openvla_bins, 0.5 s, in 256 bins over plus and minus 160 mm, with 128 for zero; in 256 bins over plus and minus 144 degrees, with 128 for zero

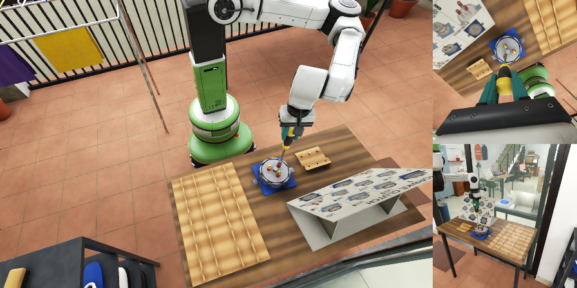R 249 -31 734, 8 56 82, -100 0 9, 29. Base. Camera 884, -7 -56 -83

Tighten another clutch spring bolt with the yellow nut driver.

128 128 128 128 128 128 119 128 128 128
